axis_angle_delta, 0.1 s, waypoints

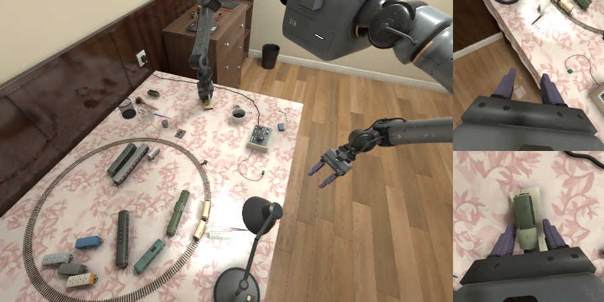R 292 -473 42, -9 -30 -95, -96 29 0, 58. L 202 361 173, 64 -1 -77, 0 -100 0, 52. Base. Camera 717 538 871, -31 -53 -79, -87 49 1

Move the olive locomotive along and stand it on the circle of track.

right position: 0.1 0.0 0.1; rotation: 0.03 -0.36 0.93 0.7
left position: 0.0 0.0 0.0; rotation: -0.24 0.65 -0.72 0.1
base: 0.0 0.0 0.0
